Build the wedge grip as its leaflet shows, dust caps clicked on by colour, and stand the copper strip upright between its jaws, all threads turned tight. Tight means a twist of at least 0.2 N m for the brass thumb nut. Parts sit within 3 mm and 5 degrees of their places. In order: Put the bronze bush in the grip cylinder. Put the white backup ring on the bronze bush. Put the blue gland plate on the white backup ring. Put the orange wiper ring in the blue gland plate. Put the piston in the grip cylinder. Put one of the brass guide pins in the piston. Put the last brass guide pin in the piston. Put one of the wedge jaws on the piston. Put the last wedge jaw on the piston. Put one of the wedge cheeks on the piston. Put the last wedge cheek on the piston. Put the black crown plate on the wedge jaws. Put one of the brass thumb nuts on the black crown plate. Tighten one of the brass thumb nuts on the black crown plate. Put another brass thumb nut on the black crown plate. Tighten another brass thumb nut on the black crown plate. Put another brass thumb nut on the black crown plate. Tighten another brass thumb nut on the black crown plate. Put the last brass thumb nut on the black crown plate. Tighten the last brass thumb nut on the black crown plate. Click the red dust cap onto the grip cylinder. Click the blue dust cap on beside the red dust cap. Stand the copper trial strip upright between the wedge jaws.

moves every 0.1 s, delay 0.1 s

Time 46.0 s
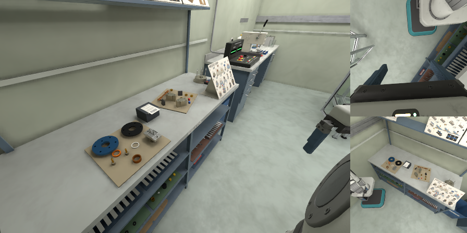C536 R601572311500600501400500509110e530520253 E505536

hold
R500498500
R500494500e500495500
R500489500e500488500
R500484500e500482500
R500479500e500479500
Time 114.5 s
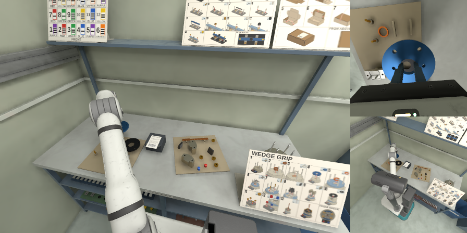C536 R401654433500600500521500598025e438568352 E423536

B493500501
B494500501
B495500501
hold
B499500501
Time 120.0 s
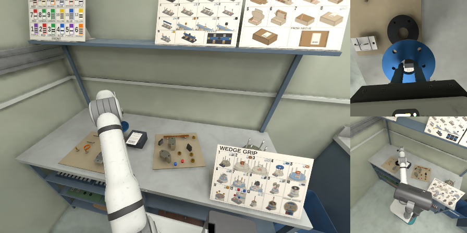C536 R401654433500600500521500598025e439568352 E423536

B490500502
B490500502
B490500502
B491500502
B492500502
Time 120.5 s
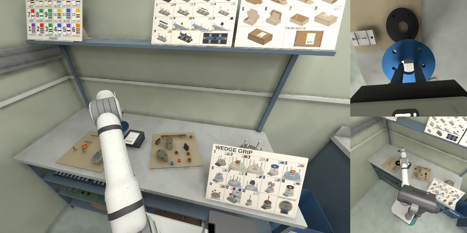C536 R401654433500600500521500598025e438568352 E423536

B493500502
B494500502
B496500502
hold
B499500502
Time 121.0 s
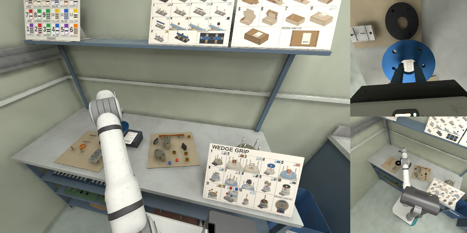C536 R401654433500600500521500598025e438568352 E423536

B499500502
B498500502
B496500502
B495500502
B494499502
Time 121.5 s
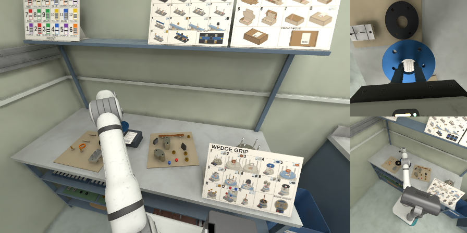C536 R401654433500600500521500598025e438568352 E423536

B492499502
B491499502
B490499502
B490499502
B490499502
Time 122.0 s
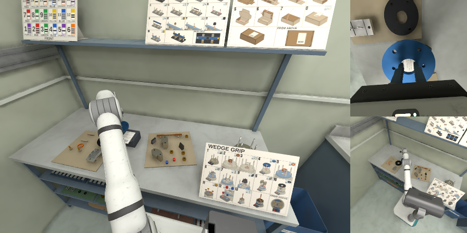C536 R401654433500600500521500598025e438568352 E423536

B489499502
B489499502
B490500502
B490500501
B491500501
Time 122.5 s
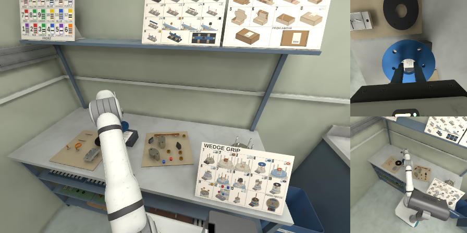C536 R401654433500600500521500598025e437568352 E423536

B492500502
B493500502
B494500502
B496500502
B497500502
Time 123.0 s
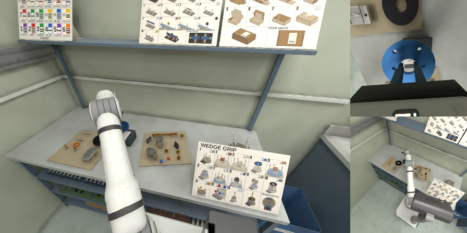C536 R401654433500600500521500598025e438568352 E423536

hold
hold
B498500502
B496500502
B495500502
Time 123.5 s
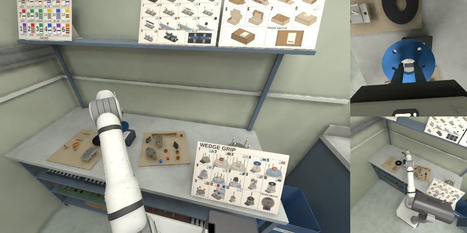C536 R401654433500600500521500598025e438568352 E423536

B494500502
B493500502
B491500502
B490500502
B490500502
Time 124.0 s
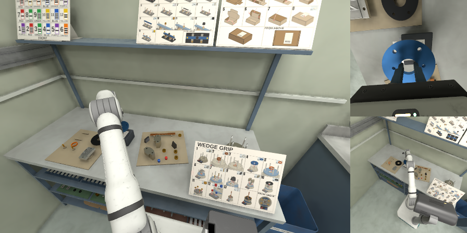C536 R401654433500600500521500598025e438568352 E423536

B490500502
B489499502
B489499502
B490500501
B490500501
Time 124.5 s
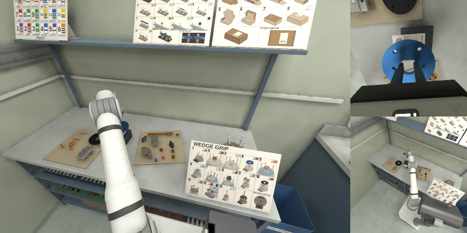C536 R401654433500600500521500598025e438568352 E423536

B491500501
B492500501
B493500501
B495500501
B496500501
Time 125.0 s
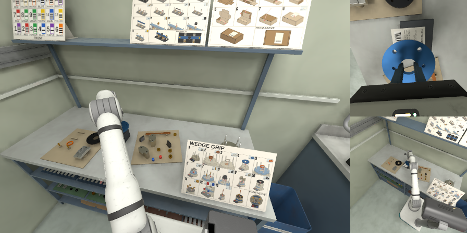C536 R401654433500600500521500598025e438568352 E423536

hold
hold
B499500501
B497500501
B495500501
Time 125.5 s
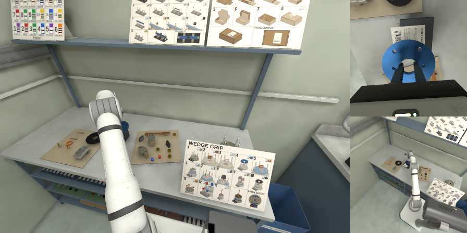C536 R401654433500600500521500598025e438568352 E423536

B493500501
B492500501
B491500501
B490500501
B490500501
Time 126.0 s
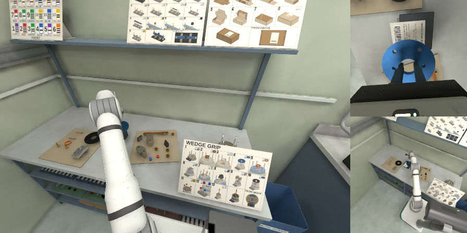C536 R401654433500600500521500598025e438568352 E423536

B490500501
B490500501
B491500501
B492500501
B493500501
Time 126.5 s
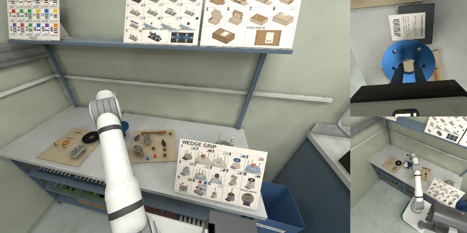C536 R401654433500600500521500598025e438568352 E423536

B495500501
hold
hold
hold
hold
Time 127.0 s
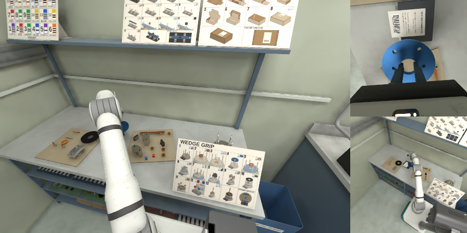C536 R401654433500600500521500598025e438568352 E423536

R501499500 B500500500
R502500499
R509499499
R520498498
R537497496
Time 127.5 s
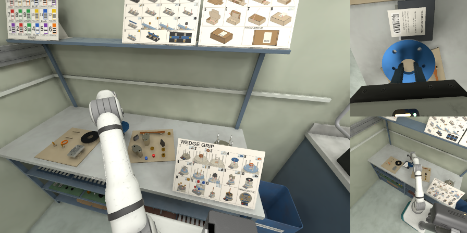C536 R403654433500600500521500598025e439567352 E423536

R551498494
R561497493
R565497492
R567497493
R567497493
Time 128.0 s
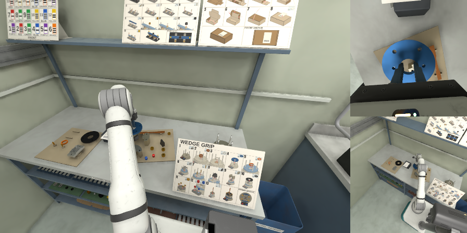C536 R429654430500600500521500598025e452557349 E423536

R566497493
R566498492
R566498493
R566498493
R566497493
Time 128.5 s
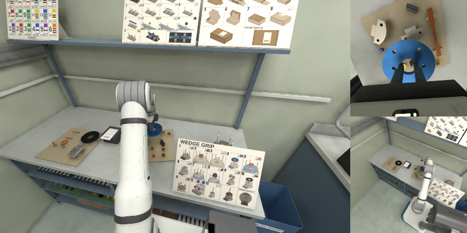C536 R464653427500600500521500598025e469550346 E423536

R566498492500501500500
R566498493
R566498493
R566498493
R566498493
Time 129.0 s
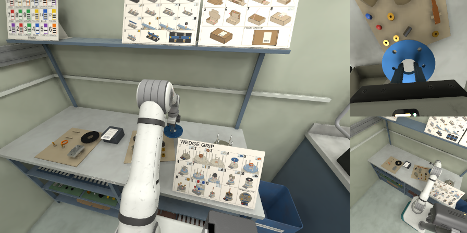C536 R498653423499600500522500598025e485548344 E423536

R566498493
R566498493
R566498493
R566498493
R566498493
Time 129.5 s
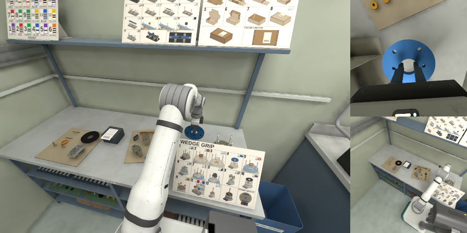C536 R537652419500600500522500598025e505554343 E423536

R566498493
R566498493
R563499493
R555501494
R544503495
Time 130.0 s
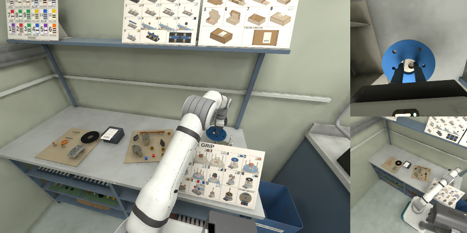C536 R568652416500600500522500598025e519563343 E423536

R528508497
R514512498
R504508499
R500501500500500500500
hold
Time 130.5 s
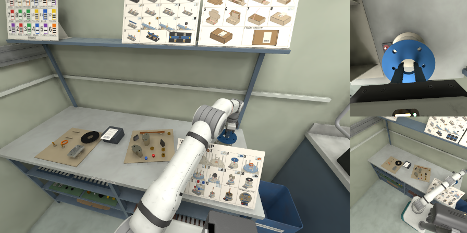C536 R582657414500600500522500598025e527572344 E423536

hold
hold
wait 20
R499501500
R499503500
R499504500
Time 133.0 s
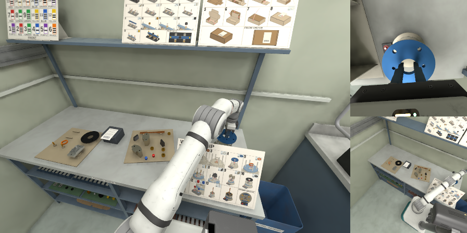C536 R582657414500600500522500598025e527572344 E423536

R500503500
R500503500
R500503500
hold
hold
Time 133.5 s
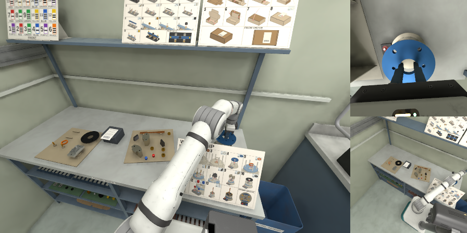C536 R581659415500600500522500598025e528573345 E423536

hold
hold
R499502500
R499506499
R499508499
R500506500
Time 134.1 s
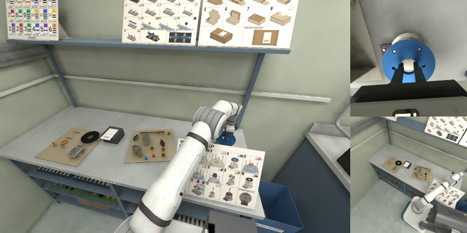C536 R581662414500600500522500598025e528573345 E423536

R500505500
R500504500
hold
hold
hold
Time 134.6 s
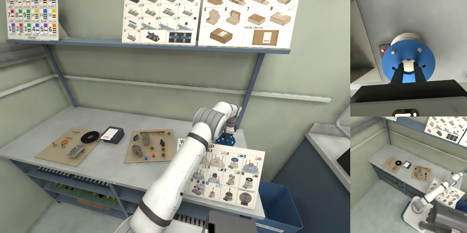C536 R581664414500600500522500598025e528575345 E423536

hold
R500505500
R500511500
R500517500
R500518500
R500519499
R500519499
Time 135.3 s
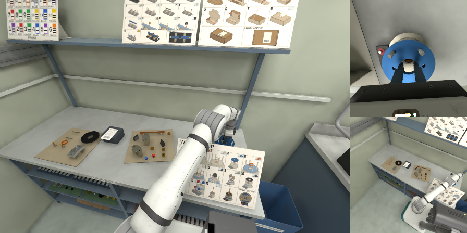C536 R581671415500600500522500598025e529578346 E423536

R500518500
R500516500
R500513500
R499509499
R500503500
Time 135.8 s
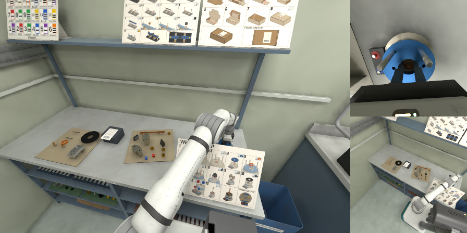C536 R581681414500600500522500598025e530583348 E423536

hold
hold
hold
hold
hold
R500501500500500500490
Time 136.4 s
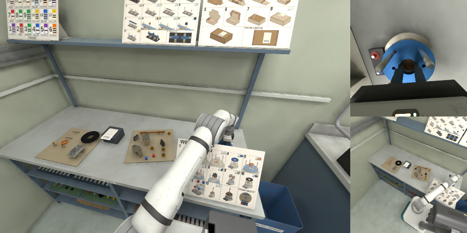C536 R582681415499600500522500598025e531583348 E423536

R500501499500500500490
R500501499499500499490
R499500500499500499493
hold
hold
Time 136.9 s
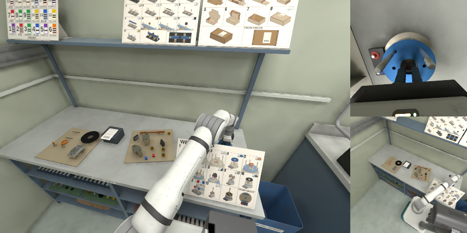C536 R581681414500600500522500598013e530583348 E423536

hold
hold
hold
R500500500500500500513
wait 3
R500499500500500500510
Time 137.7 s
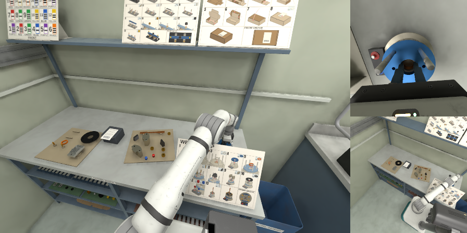C536 R581681415500600500522500598024e530583348 E423536

R500496500
R500495500
hold
hold
hold
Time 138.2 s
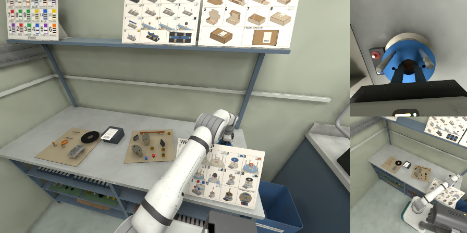C536 R581680414500600500522501598025e530583348 E423536

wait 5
R499500500
R499501500
R499501500
R500500500
R500500500500500500490
R500499500500500500490
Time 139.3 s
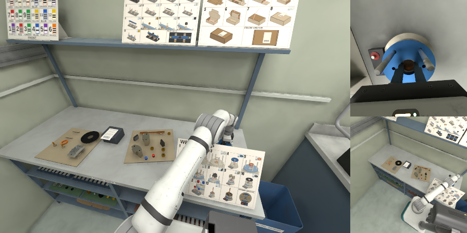C536 R581681415500600500522500598025e530583348 E423536

R500499499500500500490
hold
R499500499500500500497
hold
hold
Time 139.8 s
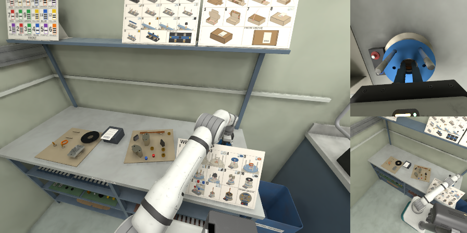C536 R581681414500600500522500598013e530583348 E423536

hold
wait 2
R500492500
R500482501
R500464501
R500451500
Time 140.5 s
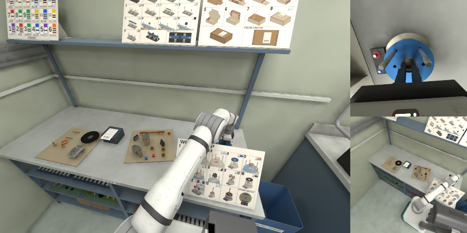C536 R581678415500600500522500598012e530581348 E423536

R498440500
R492440499
R476453499
R461470499
R463485499
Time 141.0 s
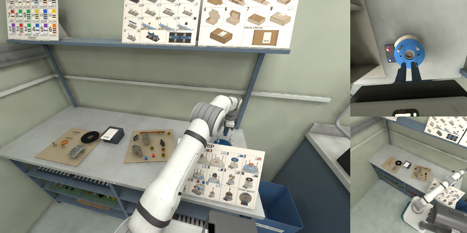C536 R577650414500600500522500598012e524566343 E423536

R475493499
R489499499
R496500500
hold
hold
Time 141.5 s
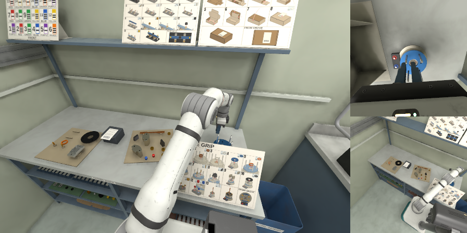C536 R565646414500600500522500598012e517558341 E423536

hold
B505500500
B513500500
B522500500
B531500499
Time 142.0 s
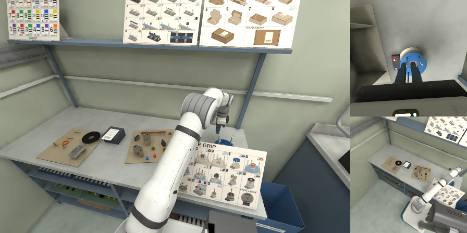C536 R565646414500600500522500598012e518559341 E423536

B539500499
B545500499
B551500499
B556500498
B558500498
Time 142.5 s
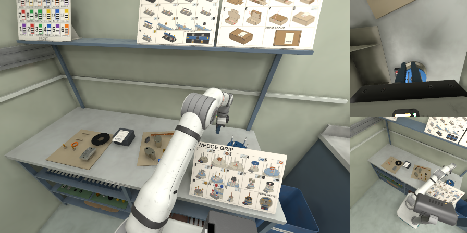C536 R565646414500600500522500598012e520559340 E423536

B559500498
B558500497
B556499497
B552499497
B546499498
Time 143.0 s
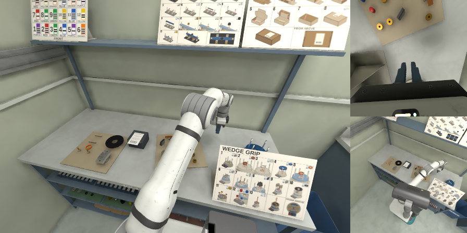C536 R565646414500600500522500598012e517559341 E423536

B539499498
B530499498
B521499499
B512499500
hold
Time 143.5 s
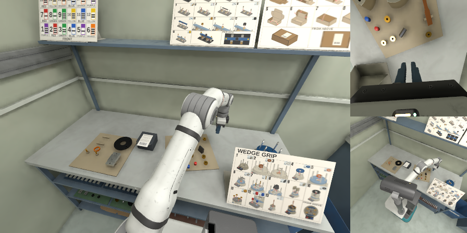C536 R565646414500600500522500598012e518559341 E423536

hold
hold
R491501500500498500488 B500500500
R480501500500496500500
R464502501500494500500
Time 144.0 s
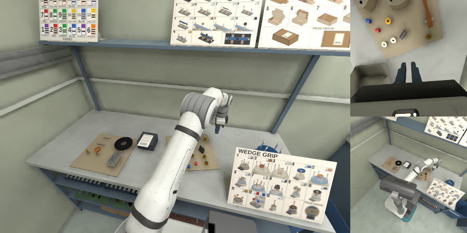C536 R563647414500600500520500598010e516558341 E423536

R452503501500492500500
R442505501500490500500
R437505501500488500500
R434505501500488500500
R434505501500488500500
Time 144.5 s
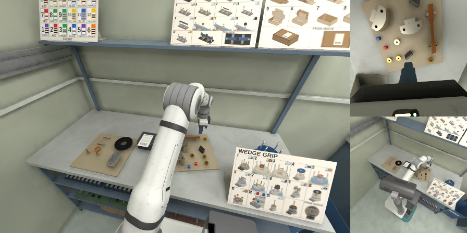C536 R536649414500600500503500600000e504549339 E423536

R434506501500488501500
R435506500500488501500
R435506501500488501500
R435505501500488500500
R434505501500488500500
